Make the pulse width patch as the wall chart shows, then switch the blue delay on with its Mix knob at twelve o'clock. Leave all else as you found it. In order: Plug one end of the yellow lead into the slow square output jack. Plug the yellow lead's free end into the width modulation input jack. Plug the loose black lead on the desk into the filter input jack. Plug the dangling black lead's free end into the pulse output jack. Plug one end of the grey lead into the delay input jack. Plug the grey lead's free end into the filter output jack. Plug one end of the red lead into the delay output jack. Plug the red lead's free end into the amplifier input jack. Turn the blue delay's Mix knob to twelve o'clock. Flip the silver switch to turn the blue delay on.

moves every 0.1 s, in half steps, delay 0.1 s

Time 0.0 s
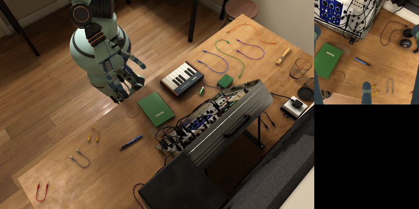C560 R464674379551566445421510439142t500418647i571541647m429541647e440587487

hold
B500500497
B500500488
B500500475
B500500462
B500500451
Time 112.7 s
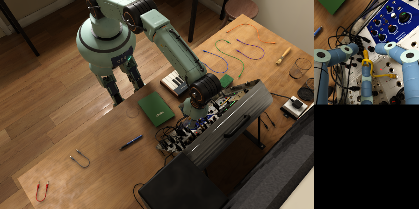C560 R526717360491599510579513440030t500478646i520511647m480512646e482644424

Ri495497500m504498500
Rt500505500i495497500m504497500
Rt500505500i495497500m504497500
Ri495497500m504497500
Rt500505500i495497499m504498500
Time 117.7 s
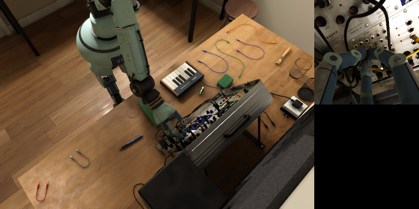C560 R516719341558548434565424502001t500492646i506504646m490505646e461619430

R504502495
R504502495
R502500494
R502502494
R504504493
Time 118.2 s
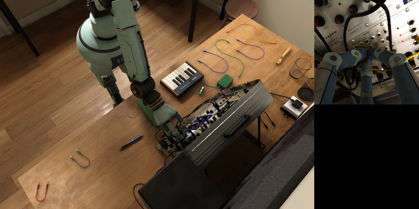C560 R516720339558548434565424502001t500492646i506504646m490505646e462620429

R505502495
R506504493
R506506491
R506506491
R508506492
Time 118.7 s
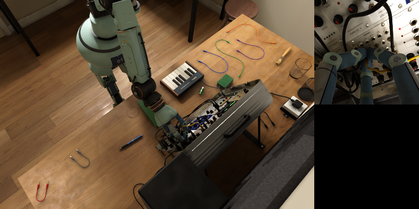C560 R517720338558548434565424502001t500492645i506504646m490505646e462621428

R501500498
hold
hold
hold
hold
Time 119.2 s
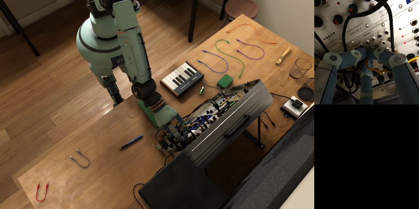C560 R517720338558548434565424502001t500492646i506503646m490505646e462621428

hold
hold
R503502497
R505504495
R506504493
hold
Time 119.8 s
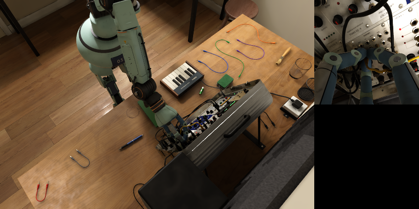C560 R517720338558548434565424502001t500492645i506503645m490505646e462621428

R506506493
R506506491
hold
hold
R508506492
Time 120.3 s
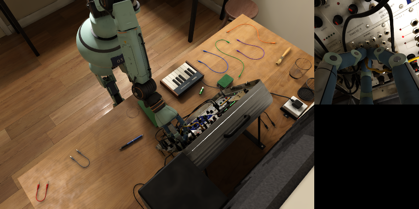C560 R517720338558548434564424502001t500492646i506503645m490505646e462621428

hold
hold
hold
R504504495
R502502501
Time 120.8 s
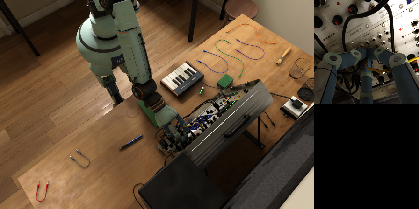C560 R517720338558547434564424502001t500492646i506503645m490505645e462621428

R499502502
hold
hold
Rt500499498i497498497m503498497
Rt500494499i505503500m496503500
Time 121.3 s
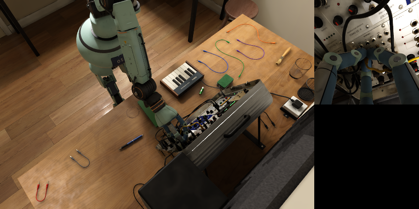C560 R517720338558548434564424502001t500492646i506504645m490505646e462621428

Rm496503500
R500500500t500494499i505503500m496503500
Rt500497501m495503500
Rt500500501i501501500m494503500
Rm493503501
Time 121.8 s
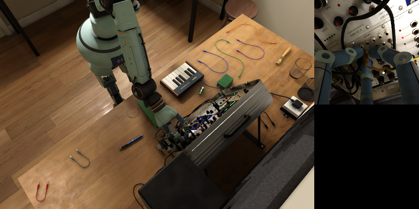C560 R517721338558548434565424502013t500485645i511507645m487507644e462621428

Ri499500501m492504504
Rm495502503
Rm499501502
Rm501500502
Rm503500501
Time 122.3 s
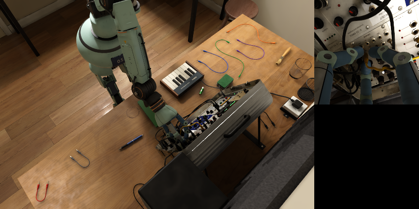C560 R517720339558548434565424502012t500486645i510507646m485507644e462621428

hold
R499500502m501503502
R497498503m499504502
R495494505m497505502
R495494505m495504501
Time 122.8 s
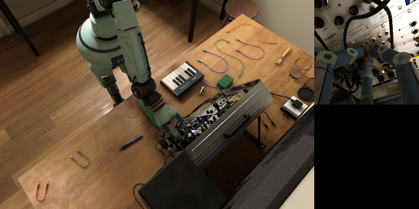C560 R516720339558548434565424502012t500486645i510506646m487509647e462620429

Rm496500499
Rm497497498
Rm500497499
Rt500499501i501500500m501499500
hold
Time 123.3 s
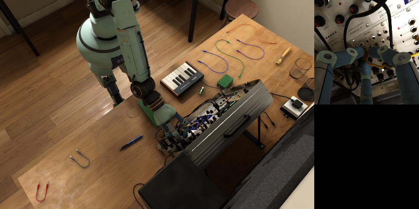C560 R516719339558548434565424502014t500485646i511506646m484508646e462619429

R502500499
hold
hold
Rt500502500i499499500m501500500
Rt500504500i497498500m503499500
Rt500504500
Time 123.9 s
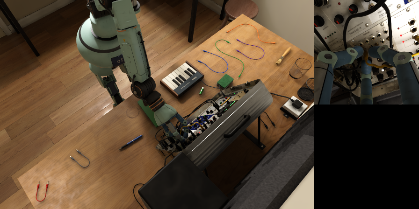C560 R516720339558548434565424502012t500487646i510506646m485508646e462620429

Rt500504500i496498500m503498500
Rt500504500i496498500m503498500
Rt500504500i496498500m503498500
Rt500499500i501500500m504498500
R500500500t500504498i495497497m504498498
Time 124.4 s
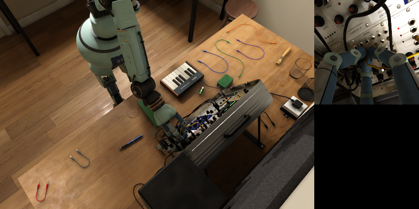C560 R516719339558548434565424502005t500490647i507504647m489506647e462619429

Rt500513493i485491490m514492491
Rt500517491i479488486m519490487
Rm518490488
hold
Ri482490487
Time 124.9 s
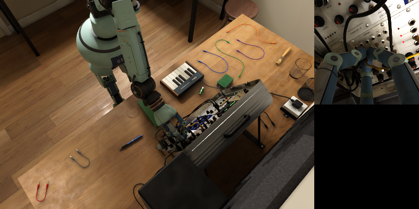C560 R516720339558548434565424502001t500492646i506503646m490506646e462620429

hold
hold
R501500498
R504504495
R506506491
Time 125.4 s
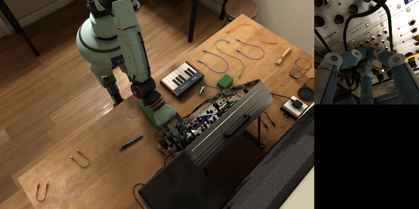C560 R516720339558548434565424502001t500492646i505503646m490506646e462620429

R509508488t500516490i479488485m520489486
R509508488t500518489i477487482m522487484
R509508490t500520488i475486480m524486482
R511510489
hold
